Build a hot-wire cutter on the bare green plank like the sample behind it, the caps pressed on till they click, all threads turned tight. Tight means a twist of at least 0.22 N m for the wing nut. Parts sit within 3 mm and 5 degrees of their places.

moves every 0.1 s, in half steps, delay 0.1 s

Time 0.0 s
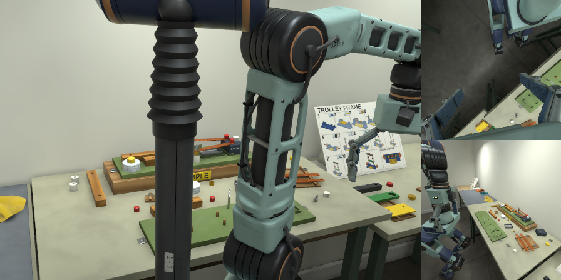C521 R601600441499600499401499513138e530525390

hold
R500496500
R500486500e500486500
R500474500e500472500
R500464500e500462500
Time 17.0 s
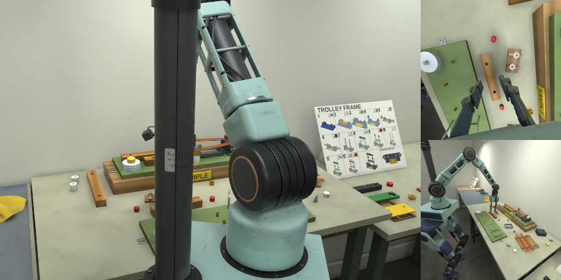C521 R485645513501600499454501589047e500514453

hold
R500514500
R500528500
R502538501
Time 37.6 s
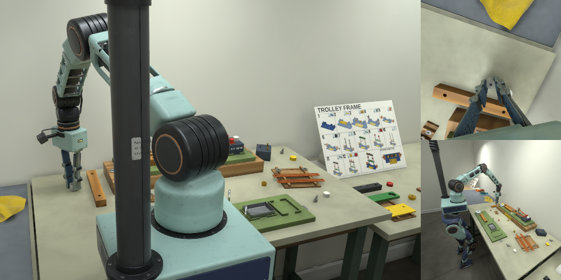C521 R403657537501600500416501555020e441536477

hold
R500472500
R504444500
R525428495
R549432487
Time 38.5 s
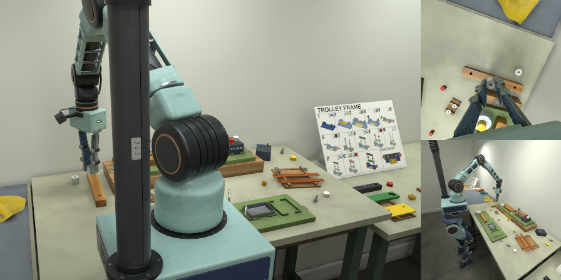C521 R421639534500600500416500555020e452518471

R600490477
R599490479
R600488480
R600488480
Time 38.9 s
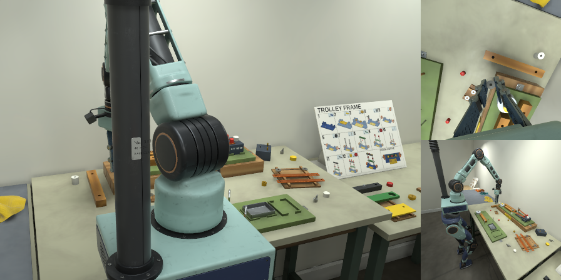C521 R443637528500600500416500555020e463508468

R601490478
R599490479
R600490477
R601490478
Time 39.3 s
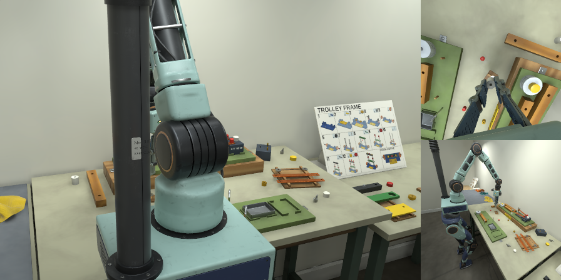C521 R465634524500600500416500555020e474501465

R600490480
R600488480
R599488479
R600490477
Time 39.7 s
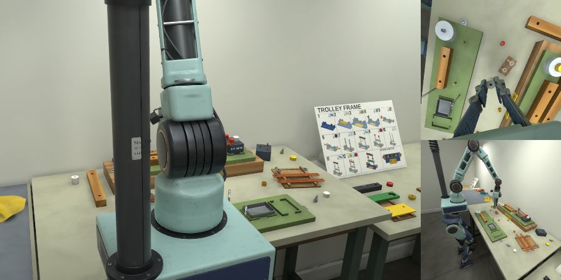C521 R487632519500600499416500555020e485497461

R600490480
R600490480
R597494478498500499500
R590502479
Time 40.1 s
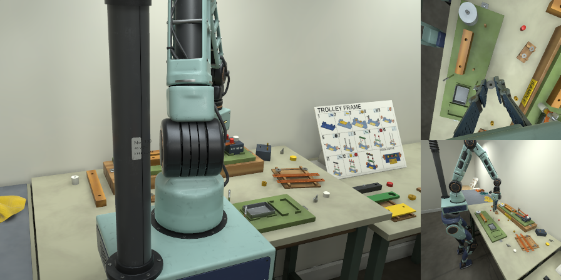C521 R509630514499600499416500555020e494494458

R571518485
R548532491
R522524496
hold
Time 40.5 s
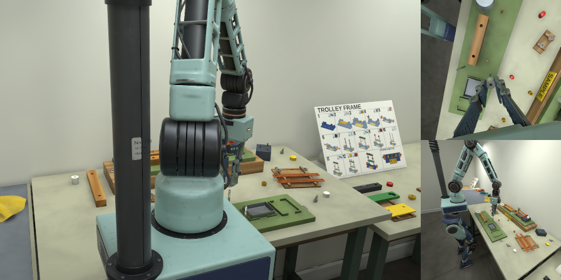C521 R523634511499600499416500555020e500496461

hold
hold
hold
R499508502
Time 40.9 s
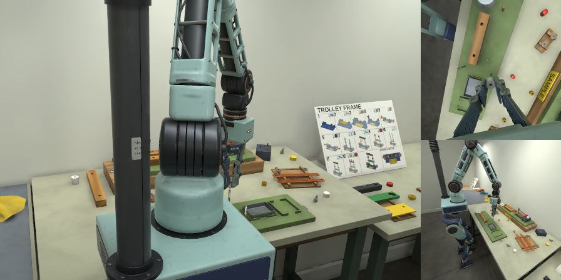C521 R523634511500600499416500555020e500496462

R499514502
R500516500
R500516500
R500524500
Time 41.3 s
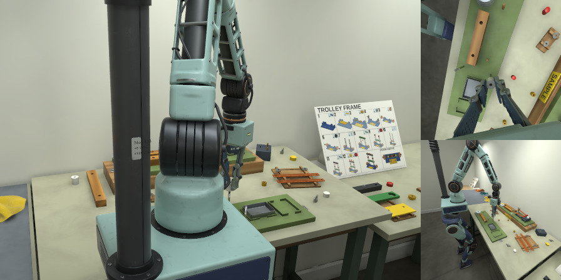C521 R523637511500600499416500555020e500497464

R500530500
R500526500
R500518500
R500508500
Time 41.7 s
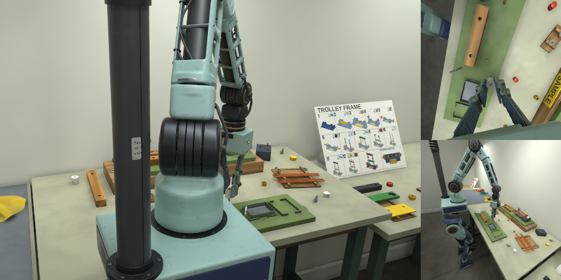C521 R523643511500600499416500555020e501500468

hold
hold
R500522500
R500542500
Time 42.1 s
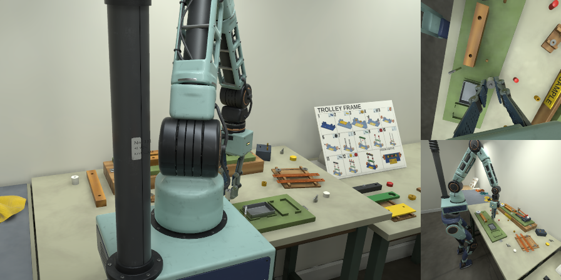C521 R523644511500600499416500555020e502500469

R500542500
R500532500
R498518499
hold
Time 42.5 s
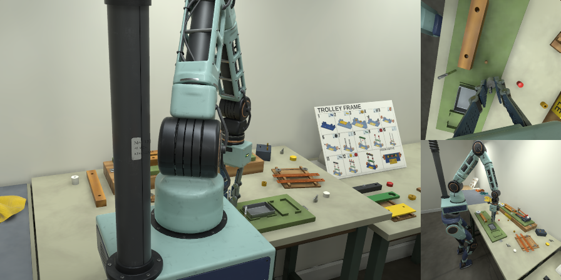C521 R523653511500600499416500555020e504505475

R500500500
hold
R500500500500500500515
hold
hold
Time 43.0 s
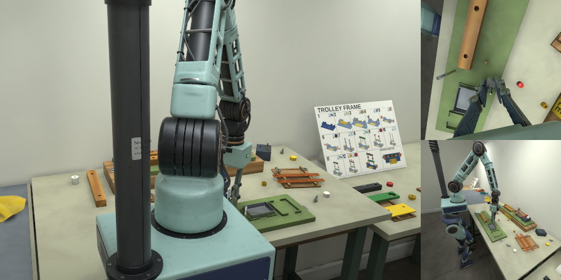C521 R523653511500600499416500555023e504505475

hold
hold
hold
R500472500500500500505
R500442500
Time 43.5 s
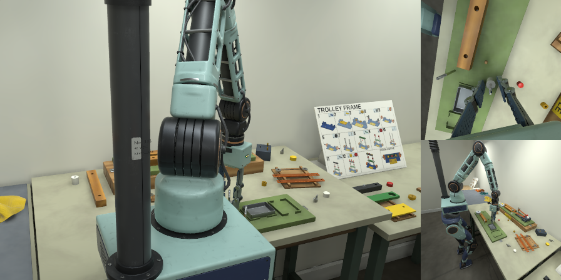C521 R523653511500600499416500555035e504505475

R500416500
R496406500
R476410508
R452428516
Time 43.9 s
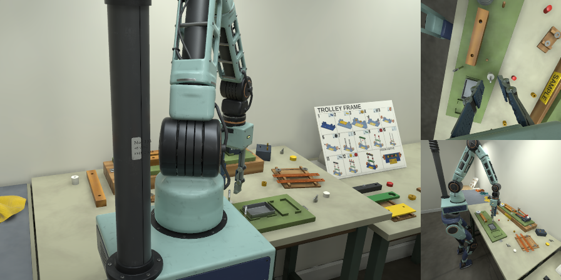C521 R522633511500600500416500555041e499495459

R424458526
R406486530
R398502533
R398506533
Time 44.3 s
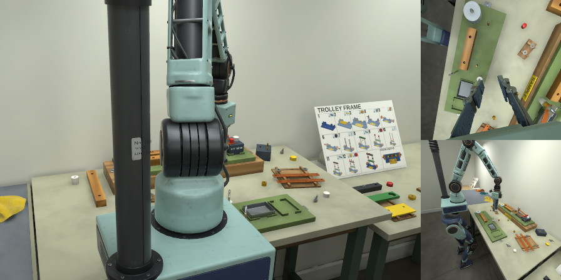C521 R508626516500600499416501555041e494493456

R399508531
R400506532
R398506533
R399506531
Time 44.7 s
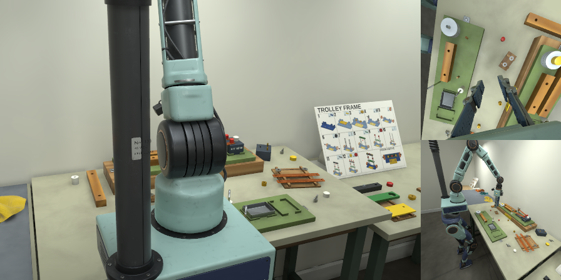C521 R483627524501600499416501555041e482497462

R399506531
R399506531
R400506532
R401506530
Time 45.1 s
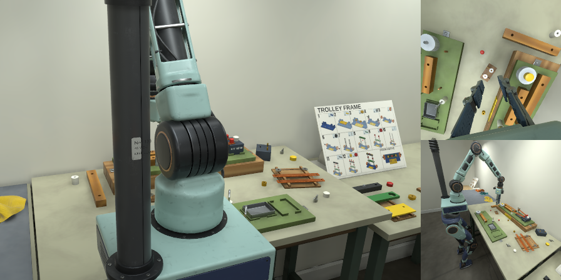C521 R463628530501600499416502555041e475501465

R401506530
R399506531
R399506531
R400506532
